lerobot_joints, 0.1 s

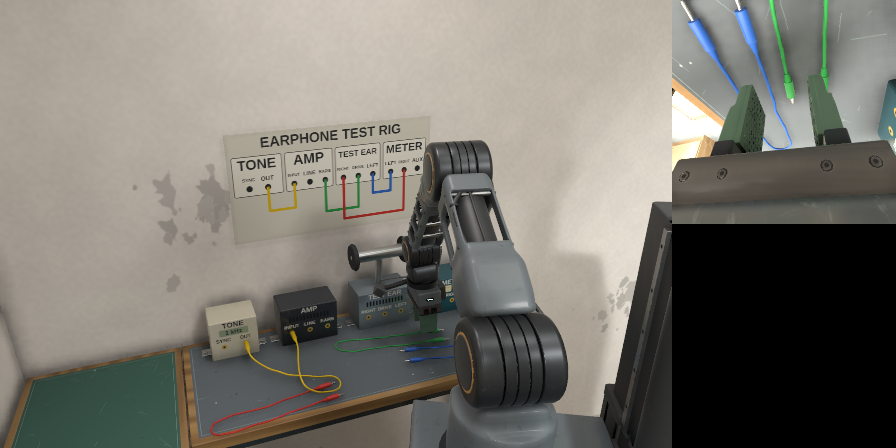R joints 76 50 93 -8 37 92, 170 -486 844, -8 -3 -100, 32 -95 0, 40. Torso joints 541. Base. Camera 170 579 1526, 18 -91 -38, -98 -18 -3
{"j1.pos": 76.0, "j2.pos": 50.2, "j3.pos": 92.6, "j4.pos": -7.8, "j5.pos": 36.9, "j6.pos": 91.6, "grip.pos": 43, "t1.pos": 540.9, "forward.pos": 0.0, "left.pos": 0.0, "turn_left.pos": 0.0}

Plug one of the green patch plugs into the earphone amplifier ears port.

{"j1.pos": 76.9, "j2.pos": 50.7, "j3.pos": 92.3, "j4.pos": -7.2, "j5.pos": 36.5, "j6.pos": 90.2, "grip.pos": 16, "t1.pos": 540.9, "forward.pos": 0.1, "left.pos": 0.0, "turn_left.pos": 0.0}
